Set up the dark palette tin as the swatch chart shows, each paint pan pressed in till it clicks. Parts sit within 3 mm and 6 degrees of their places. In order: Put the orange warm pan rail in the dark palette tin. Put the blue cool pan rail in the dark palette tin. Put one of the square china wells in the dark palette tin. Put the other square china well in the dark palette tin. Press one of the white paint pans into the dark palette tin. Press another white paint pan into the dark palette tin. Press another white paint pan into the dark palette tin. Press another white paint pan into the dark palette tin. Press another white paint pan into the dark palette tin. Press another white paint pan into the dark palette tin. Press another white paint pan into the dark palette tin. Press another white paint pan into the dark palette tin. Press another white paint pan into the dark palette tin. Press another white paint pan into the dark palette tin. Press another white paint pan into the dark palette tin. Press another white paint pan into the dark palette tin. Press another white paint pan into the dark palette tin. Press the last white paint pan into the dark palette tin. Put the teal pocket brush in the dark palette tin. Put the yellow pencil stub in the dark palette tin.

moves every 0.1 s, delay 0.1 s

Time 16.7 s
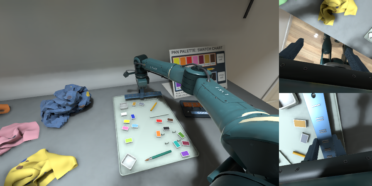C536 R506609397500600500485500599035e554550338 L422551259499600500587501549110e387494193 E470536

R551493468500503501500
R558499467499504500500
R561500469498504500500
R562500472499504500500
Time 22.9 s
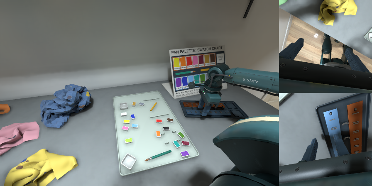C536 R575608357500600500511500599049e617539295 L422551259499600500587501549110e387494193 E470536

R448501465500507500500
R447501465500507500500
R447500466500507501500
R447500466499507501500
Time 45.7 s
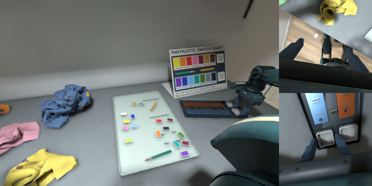C535 R630610365500600500504500600049e618537292 L422551259499600500587501549110e387494193 E470536

R443496491500502500481
R437500491
R436501491500501501500
R435500491500502501500
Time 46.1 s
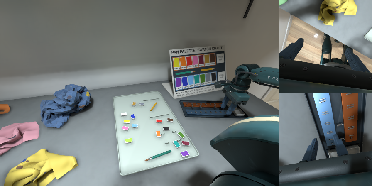C536 R606609362501600501506499600032e619535290 L422551259499600500587501549110e387494193 E470536

R436500490
R436500490499502500500
R436500491
R436500491500502501500
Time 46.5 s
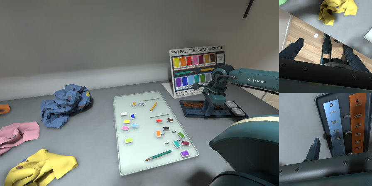C536 R578608358501600500509500600030e616538297 L422551259499600500587501549110e387494193 E470536

R437501491
R437500491500502500500
R437500491e476517534
R437500491500501500500e470515535
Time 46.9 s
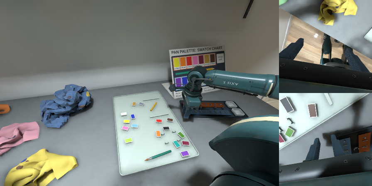C536 R550609354500600500511500599030e608545310 L422551259499600500587501549110e387494193 E470536

R440500492500501500500
R452502492
R467503495500501501500
R483503497
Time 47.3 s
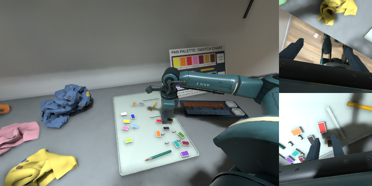C536 R528609351501600500512500599030e596551321 L422551259499600500587501549110e387494193 E470536

R494502499
hold
hold
R501508502
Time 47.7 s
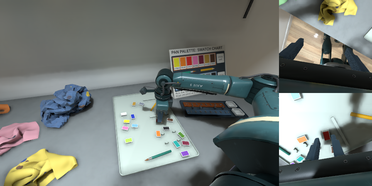C536 R525610351500600500513500599030e595551322 L422551259499600500587501549110e387494193 E470536

R501515503
R501517502
R500513500
R500507500
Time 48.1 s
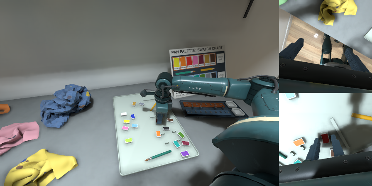C536 R525615351500600500513500599030e594553322 L422551259499600500587501549110e387494193 E470536

hold
hold
R500500500500500500479
hold
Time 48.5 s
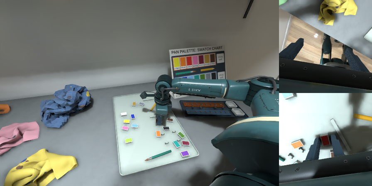C536 R525616352500600500513500599030e594553322 L422551259499600500587501549110e387494193 E470536

hold
hold
hold
hold
R500492500
